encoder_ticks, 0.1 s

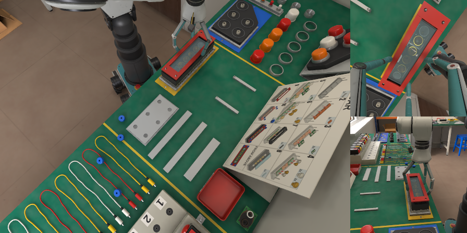R joints 123 -7 -109 104 -68 64 80, 308 186 860, 0 0 -100, -93 -36 0, 98, tips 0 -59 199, 46 28 200, -45 27 199. Torso joints 254. Base. Camera 756 -139 1483, -31 17 -93, 50 87 -1
3448,1969,805,3229,1271,2775,2961,98,0,-59,199,46,28,200,-45,27,199,254,0,0,2048

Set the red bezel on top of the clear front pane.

3447,1967,804,3230,1269,2773,2963,82,0,-49,199,44,20,199,-45,20,199,254,0,0,2048
